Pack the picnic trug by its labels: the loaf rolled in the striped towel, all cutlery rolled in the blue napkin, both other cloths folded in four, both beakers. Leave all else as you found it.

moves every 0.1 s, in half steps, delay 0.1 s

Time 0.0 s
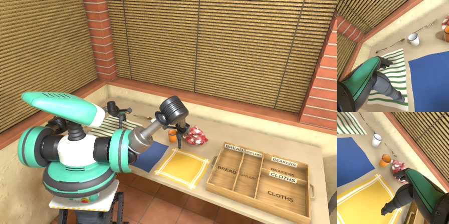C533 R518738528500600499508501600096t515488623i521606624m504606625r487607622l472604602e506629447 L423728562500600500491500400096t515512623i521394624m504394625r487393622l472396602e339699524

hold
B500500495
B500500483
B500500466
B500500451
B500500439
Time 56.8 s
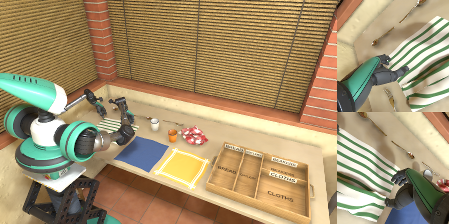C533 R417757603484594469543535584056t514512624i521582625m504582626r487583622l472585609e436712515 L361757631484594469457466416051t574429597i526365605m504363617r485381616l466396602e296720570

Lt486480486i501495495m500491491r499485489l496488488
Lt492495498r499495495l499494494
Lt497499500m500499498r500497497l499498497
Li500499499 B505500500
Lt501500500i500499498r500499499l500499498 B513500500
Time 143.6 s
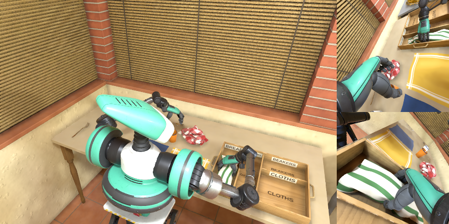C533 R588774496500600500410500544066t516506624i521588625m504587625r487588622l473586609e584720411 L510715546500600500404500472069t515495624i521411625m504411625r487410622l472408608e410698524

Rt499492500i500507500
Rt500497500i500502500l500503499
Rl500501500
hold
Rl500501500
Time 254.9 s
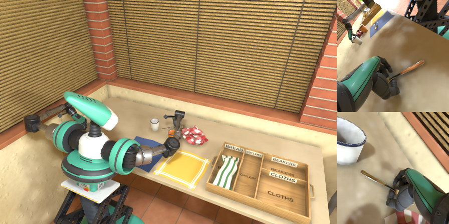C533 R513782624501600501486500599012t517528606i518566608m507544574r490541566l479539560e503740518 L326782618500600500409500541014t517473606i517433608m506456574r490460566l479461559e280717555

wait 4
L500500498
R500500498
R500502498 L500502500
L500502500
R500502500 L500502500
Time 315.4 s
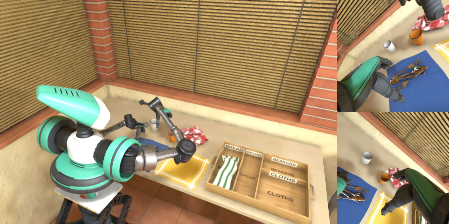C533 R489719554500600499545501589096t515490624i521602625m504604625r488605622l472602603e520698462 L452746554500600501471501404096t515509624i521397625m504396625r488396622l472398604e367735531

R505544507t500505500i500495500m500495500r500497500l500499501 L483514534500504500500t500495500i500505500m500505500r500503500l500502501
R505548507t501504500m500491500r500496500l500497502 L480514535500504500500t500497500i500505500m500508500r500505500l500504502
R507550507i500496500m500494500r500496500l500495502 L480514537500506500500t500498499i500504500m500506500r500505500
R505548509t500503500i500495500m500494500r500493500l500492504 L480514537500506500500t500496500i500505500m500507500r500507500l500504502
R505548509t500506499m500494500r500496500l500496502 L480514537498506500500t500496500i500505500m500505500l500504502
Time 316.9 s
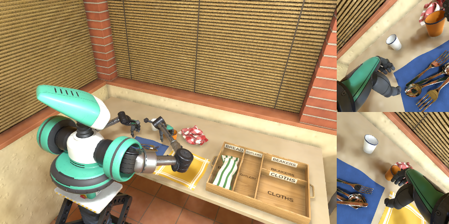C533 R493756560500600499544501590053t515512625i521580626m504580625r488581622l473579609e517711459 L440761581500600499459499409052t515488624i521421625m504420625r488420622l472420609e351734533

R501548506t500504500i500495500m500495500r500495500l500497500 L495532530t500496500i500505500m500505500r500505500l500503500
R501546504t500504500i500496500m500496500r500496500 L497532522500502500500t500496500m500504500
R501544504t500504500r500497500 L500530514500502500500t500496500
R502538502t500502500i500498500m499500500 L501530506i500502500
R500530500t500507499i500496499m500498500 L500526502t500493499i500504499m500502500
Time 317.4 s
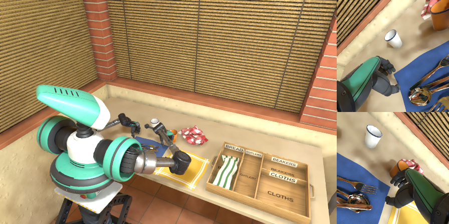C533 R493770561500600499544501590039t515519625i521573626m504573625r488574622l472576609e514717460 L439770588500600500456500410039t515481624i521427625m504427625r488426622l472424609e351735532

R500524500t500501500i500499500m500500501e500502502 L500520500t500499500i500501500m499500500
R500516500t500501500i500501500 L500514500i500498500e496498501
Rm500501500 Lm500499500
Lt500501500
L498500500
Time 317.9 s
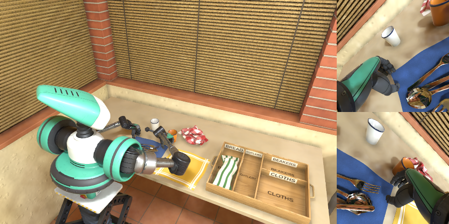C533 R493774561500600499544501590037t515521624i521573625m504573625r488573622l472576609e513717460 L439774588500600500456500410037t515479624i521427625m504427625r488426622l472424609e350735532

R500500500
L500500500
R498504498 L500504500
R496510497 L500510500
R495512495 L500512500
R496510497 L500510500
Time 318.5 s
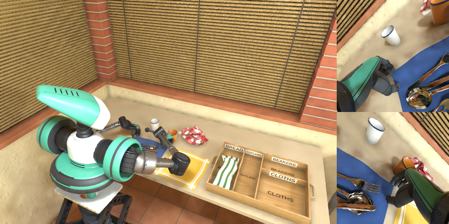C533 R492776561500600499544501590037t515521624i521573625m504573625r488573622l472576609e513718459 L439776588500600500456500410038t515479624i521427625m504427625r488426622l472424609e350735532

R498506498 L500506500
hold
hold
hold
R500502500 L500502500
R500504500 L500506500
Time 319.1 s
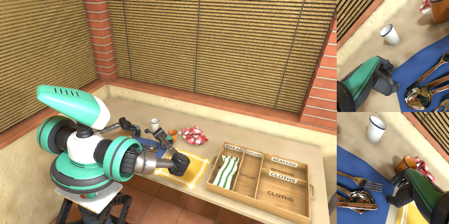C533 R492777561500600499544501590037t515521624i521573625m504573625r488573622l472576609e513718459 L439777588500600500456500410038t515479624i521427625m504427625r488426622l472424609e350735531

R500508500 L500508500
R500508500 L498508500
R498508500 L498508498
R498508500 L498510498
hold
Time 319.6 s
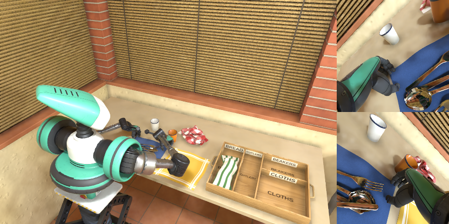C533 R492778561500600500544500590037t515521624i521573625m504573625r488573622l472576609e513718459 L439778588500600500456501410037t515479624i521427625m504427625r488426622l472424609e350736531

R500510500 L500512500
Rt500505500i500495500m500495500r500495500l500495500 Lt500496500i500504500m500504500r500505500l500505500
hold
Ri500495500r500495500l500495500 L500510500i500504500m500504500r500505500l500505500
R500510500t500505500i500495500m500495500r500495500l500495500 Lt500495500i500504500m500504500r500505500l500505500
Rt500505500i500495500r500495500l500495500 Li500504500m500504500r500505500l501505500
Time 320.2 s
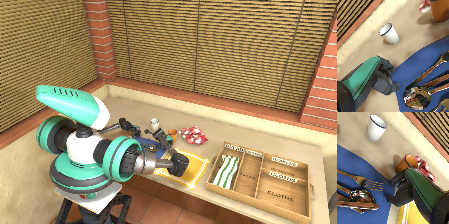C533 R492778561500600500544500590030t515523625i521568625m504568625r488568622l472570609e512719459 L439778588500600500456500410032t515478624i521430625m504431625r488432622l472430609e351736531

Rt501506500i500495500m500495500r500495500l500495500 Lt500495500i500504500m500504500r500505500l501505500
Rt501507500i500495500m500495500r500495500l500495500 Lt501494500i500504500m500504500r500505500l500505500
Rt501507499i500495500m500495500r500495500l500495500 Li500504500m500504500r500505500l500505500
Rt501508499i500495500m500495500r500494500l500495500 Lt501493499i500505500m500504500r500505500l500505500
R502508502t501509499i500495500m500495500r500494500l500495500 Lt501492499i500505500m500504500r500506500l500505500
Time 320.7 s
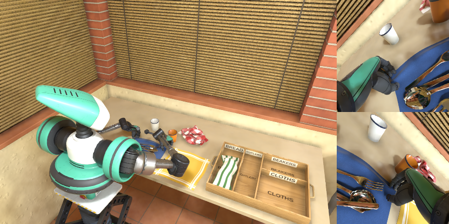C533 R492778560499600499544501590021t514525625i521561626m504561625r488561622l472563609e512719459 L439778587500600500456500410025t514476625i521436625m504437625r488439622l472437609e351736531

R502508502i500495500m500495500r500494500l500495500 Li500505500m500504500r500506500l500505500
R502510500t500505500i500494500m500495500r500494500l500495500 Lt500494500i500505500m500504500r500506500l500505500
Rt500505500i500494500m500495500r500494500l501495500 L498510500t500495500i500505500m500504500r500506500l500505500
Rt499505500i500494500m500495500r500494500l501495500 Lt500495500i500505500m500504500r500506500l500505500
Rt499506500i501494499m500495500l500495500 Lt500494500i500505500m500504500r500505500l500506500
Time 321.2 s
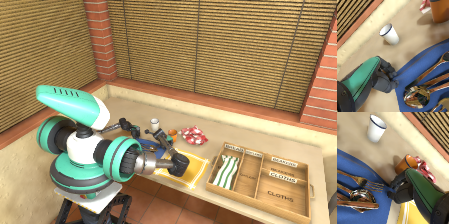C533 R492778561500600500544500590003t516534625i521553626m504553625r488551622l472554609e513719459 L439778588501600500456500410011t515469625i521444625m504444625r488449622l472446609e351736531

Rt499507500m500495500l500495500 Lt500493500i500505500m500504500
Rt500507499i500497499m500496500 Lt500493499i500505499m500504500
Ri499497499m500499499 Lt500491499i500506499m500505500
Rt500512497i499494498m500498499 Lt500490499m500505500
Rt500512496i499493497 Lm500504500
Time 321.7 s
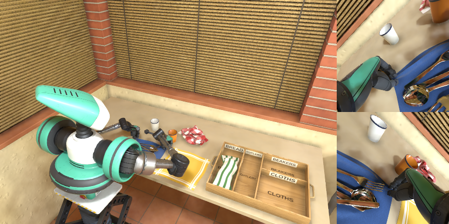C533 R492778561500600500544500590000t515537626i521550625m504548625r488548622l472549609e513719459 L439778587500600500456500410001t515466625i521450625m504450625r488453622l472451609e351736531

Lt500493498i500502499m500501500
Lt501488496i499505498m500502499
Lt501486496i499507498
L499510504
R502510500
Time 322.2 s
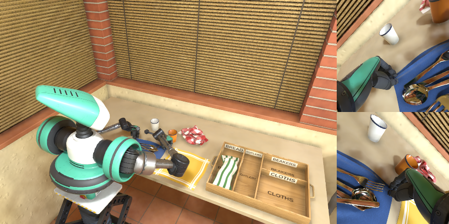C533 R492778561500600500544501590000t515537625i521550625m504548625r488548622l472549609e513719459 L439778587500600500456500410000t515464625i521450626m504452625r488453622l472451609e351736531

hold
hold
Lm500502499
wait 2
R502506500 L498508502
R502502500502500498500 L498504502502500500500t501487496
R502496500505500497500 L498498502504500499500
R502490500505500497500 L498492500506500499500
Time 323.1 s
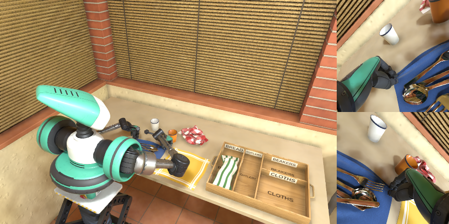C533 R492778561501600501544499590000t515537625i521550625m504548625r488548622l472549609e513719459 L439778588501600501456501410000t515463625i522450625m504452625r488453622l472451609e350736531

R500484500507500497500 L498486498507500497500
R500482498507500497500 L497484495507500497500
R499486496507500497500 L497486493507500497500
R499488496507500497500 L497488493507500497500
R497490495507500497500 L497490493507500497500
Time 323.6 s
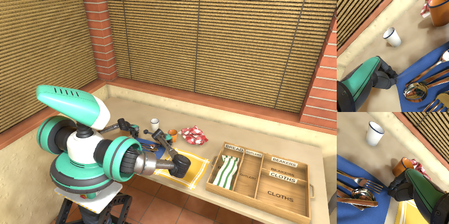C533 R492774560503600507544493590000t515537625i521550625m504548625r488548622l472549609e514718456 L439774587503600507456508410000t515463625i522450625m504452625r488453622l472451609e347736530

R497490495507500497500 L497492495507500497500
R497492493507500497500 L497492493507500497500
R497492493507500497500 L497492493507500497500
R497492493507500497500 L497492491507500497500
R497490495507500495500 L497492493507500497500
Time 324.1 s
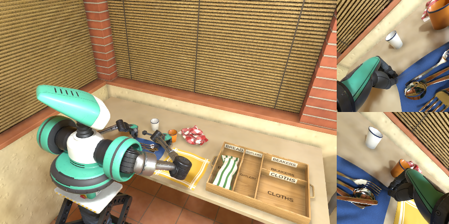C533 R491772559506599512543487589000t515537625i521550625m504548625r488548622l472549609e515719454 L438772586506599512456514411000t515463625i522450625m504452625r488453622l472451609e345737529

R497492495 L497492493507500497500
R497494495505500497500 L497492495505500497500
R499494496505500497500 L499494496504500499500
R499494496504500499500 L499494496504500499500
R499496496504500499500 L499496496
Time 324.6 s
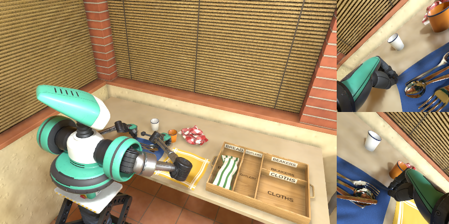C533 R491770558509598517543481588000t515537625i521550625m504548625r488548622l472549609e515719452 L438770584508598518457519412000t515463625i522450625m504452625r488453622l472451609e342737527

R498496498 L498496498502500498500
hold
hold
L500500500
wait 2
R498498498502500498500 L498498498
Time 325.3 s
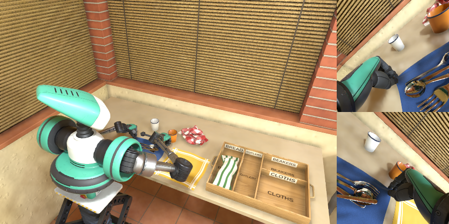C533 R490770558509598518543479588000t515537625i521550625m504548625r488548622l472549609e516719451 L437770584509598519457521412000t515463625i522450625m504452625r488453622l472451609e342738527

R497498493 L497498493502500498500
R496498489504500499500 L495498491505500497500
R494496487507500497500 L494498487507500497500
R494496487507500497500 L494496485507500497500
R492498485507500497500 L492496485507500497500
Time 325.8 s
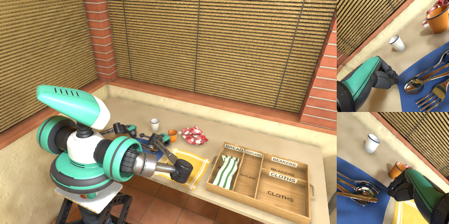C533 R489769556511597523542475587000t515537625i521550625m504548625r488548622l472549609e516720449 L436769582511597523458525413000t515463625i522450625m504452625r488453622l472451609e339738525

R492498485507500495500 L492496485509500495500
R492496485509500495500 L492496485509500495500
R492496485509500495500 L492498485507500497500
R490496484509500497500 L494498485507500497500
R492498485507500497500e504498488 L494498485509500495500
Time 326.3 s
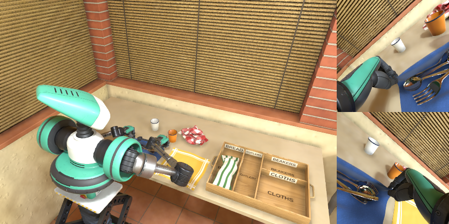C533 R487768552514594530541467585000t515537625i521550625m504548625r488548622l472549609e516721444 L435768578514595529459532415000t515463625i522450625m504452625r488453622l472451609e335739522

R492498485507500497500 L492498485509500495500
R492498485507500495500 L491500482507500497500
R489502482507500495500 L491502482507500497500
R491504480509500495500 L491504480507500495500e481500489
R491506480509500497500 L491504480509500495500e481500489
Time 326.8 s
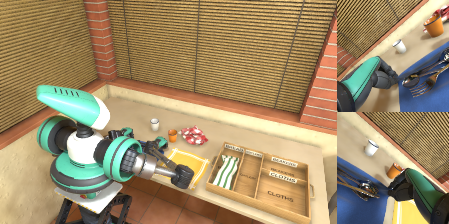C533 R485768548518592536540460582000t515537625i521550625m504548625r488548622l472549609e517721441 L433768574518592536460540418000t515463625i522450625m504452625r488453622l472451609e330740519

R491506480507500497500 L489504480509500497500
R489506480507500495500 L489506480509500497500
R489504480507500495500 L491506480507500497500
R491506480507500497500 L491504480507500497500
R492504485507500497500 L492504485505500497500
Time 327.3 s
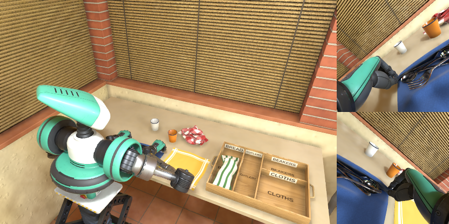C533 R483769543521588542539453579000t515537625i521550625m504548625r488548622l472549609e516723437 L430769569520588542461547421000t515463625i522450625m504452625r488453622l472451609e326741515

R494504487 L494504487505500497500
R495502491504500499500 L496504489
R497502493 L497502493504500499500
hold
L498500498
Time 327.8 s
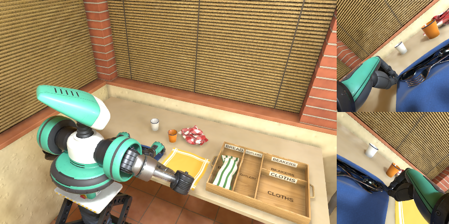C533 R482770541522587545538450578000t515537625i521550625m504548625r488548622l472549609e516724435 L429770567522586545462550422000t515463625i522450625m504452625r488453622l472451609e325741512

R500500500
hold
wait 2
R499502496 L498502498
R495506491 L497506493
R494510489 L494510489
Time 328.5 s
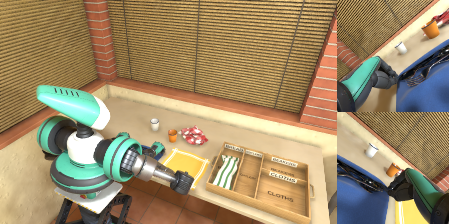C533 R482770541522587545538450578000t515537625i521550625m504548625r488548622l472549609e516724435 L429770566522586545462550422000t515463625i522450625m504452625r488453622l472451609e324741512

R494510487500500498500 L492510487
R494510487 L492510487
R492512485 L492510487
R492512487 L494510487
R492512487e500498498 L494512487
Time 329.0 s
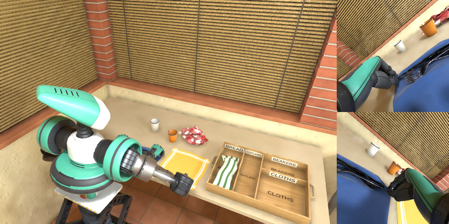C533 R480773537522587545538450578000t515537625i521550625m504548625r488548622l472549609e515725433 L428773563522586545462550422000t515463625i522450625m504452625r488453622l472451609e323741510

R494510489 L494510489
R497506491 L495506493
L499504496
hold
hold
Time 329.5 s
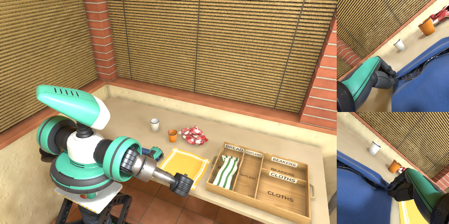C533 R479775535522586545538450578000t515537625i521550625m504548625r488548622l472549609e515725432 L426775561522586545462550422000t515463625i522450625m504452625r488453622l472451609e321741508

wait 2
Rt501510497i499494498l500501500 Lt501489497i499505498m500502499r500499500
Rt500507498i500498499m500502499r500503500l500504500 L500500500498498500500t500492498i499502499m500499500r500497500l500498500
Rt500499499i500507500m500510500r500506499l500510500 Lt500500499i499494500m500492500r500494499l500492500
Rt500503499i500504500m500505500r500506500l500506500 Lt500496499i500497500m501496500l500495500
Rt500496500i500509500m500509501r500508500l500509500 Lt501502499i500492499m501491500r500492500l500492500
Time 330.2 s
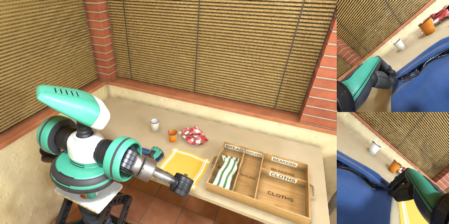C533 R479775535522587545538450578000t515538624i521553625m504553625r488551621l472555609e515724432 L426775561522587545463550422000t515462625i521448626m504448625r488449621l472446609e322741508

Rt500498500i500504500m500503500l500504500 Lt501501499i500495499m500497500r500496500l500497500
R500498500t500492500i500508500m500508500r500508500l500507500 Lt500507500i500492500m500493500r500492500l500494500
Rt500492500i500508500m500508500r500509500l500508500 Lt500510500i500491500m500491500r500491500l500493500
Lm500492500r500491500l500493500
Ri500503500 Lt500505500i500496500l501493500
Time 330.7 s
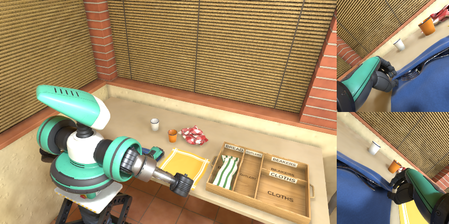C533 R479775535522587545538450578020t515530624i521565625m504565625r488564622l472566609e515724432 L426775561522587545463550422019t515470624i521436625m504436625r488436621l472436609e322741508

R500500500500500502500
hold
hold
hold
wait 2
R509498495t500499500i500501500r500501500l500501500 L491498505500502502500m500499500
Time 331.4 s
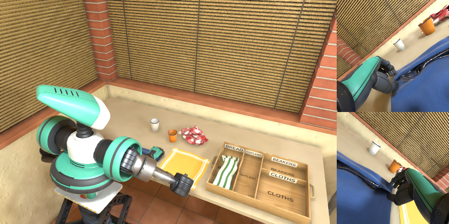C533 R479775535522587545538450578022t515529624i521565625m504566625r488566622l472568609e515724432 L426775561522587545463550422023t515472624i521434625m504435625r488434621l473432609e322741508

R520496491t500498500i500502500m500501500r500502500l500502500 L480496509498502502500t500501500i500499500r500499500l500499500
R528494486498500502500 L472494514498502502500m500499500e473476516
R533494483496500501500t500498500i500502500m500502500r500502500l500502500 L467492515498500502500t500503500i500497500m500498500r500497500l500497500
R529490480494500501500t500498500m500502500 L470488511495500503500m500498500
R519484481491500503500t500498500i500502500m500502500r500502500l500502500 L473482502491500505500t500503500i500497500m500497500r500497500l500497500
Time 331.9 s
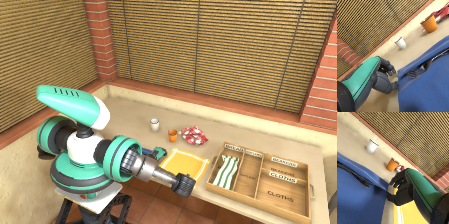C533 R484774532521588543539452579025t515527624i521567625m504567625r488568622l472570609e518720428 L421774563521588543461548421025t515473624i521433625m504433625r488433621l473431609e317737511

R507476481489500504500t500497500i500503500m500503500r500503500l500503500 L479476495489500506500t500502500m500497500r500498500l500498500
R499472480489500506500 L483474489489500506500t500503500i500498500m500497500r500497500l500497500
R497476483491500507500t500497500i500502500m500503500r500502500l500502500 L488478488491500505500i500498500
R498484488493500505500 L491482491493500503500
R499490494496500501500 L497490495495500503500
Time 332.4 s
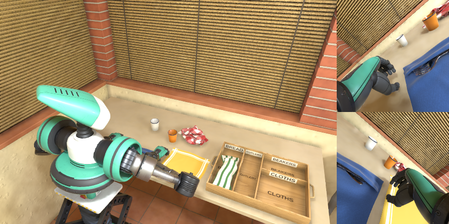C533 R486769527517592536540460582032t515523624i521571625m504571625r488571622l472573609e521714424 L416769562517592535459539418033t515477624i521429625m504429625r488428621l473426609e312732513

hold
L500500500
hold
R498500500
R493500495496500501500 L499500492496500501500
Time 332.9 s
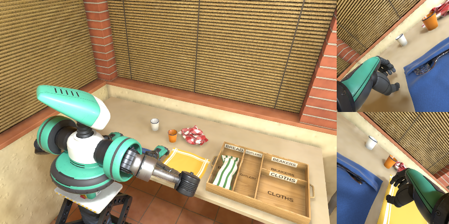C533 R486768526517592534541462583034t514522624i521571625m504572625r488571622l472573609e521713424 L415768561516593534459537417034t515478624i521429625m504429625r488428621l473426609e312731514

R485502492491500505500i500501500r500501500l500501500 L500500486491500503500m500499500
R480500489487500508500 L499500480487500506500
R476500486485500508500 L500502476485500508500t500501500i500499500l500499500
R474502486483500507500 L500502472483500507500
R472502485482500509500t501499500m500501500r500501500l500501500 L500502472483500507500r500499500
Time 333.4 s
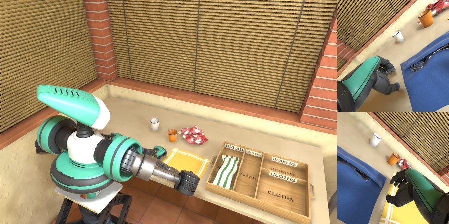C533 R481768523512597523542474587035t514522624i521572625m504572625r488572622l472574609e521714426 L415768555511597523457525413035t515478624i521428625m504428625r488428621l473425609e313732514

R472500487484500510500 L500500472485500508500
R474502488485500508500i500501500e501500520 L500500472485500508500m500499500
R474504486483500507500t500499500e499502520 L498504471483500507500
R472506485482500509500e497506518 L498506471483500507500
R470516483484500510500 L499514469485500508500
